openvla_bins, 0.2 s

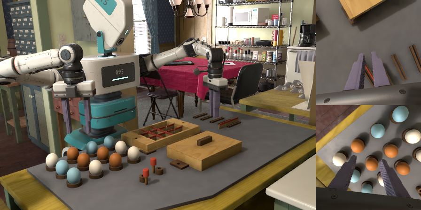R -270 84 1084, 3 96 26, 100 -2 -6, 55. L 250 39 1405, 3 96 26, -37 -23 90, 16. Base. Camera 494, -3 -96 -26

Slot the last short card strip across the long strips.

128 128 128 128 128 128 110 152 125 137 127 99 121 31 128 128 128
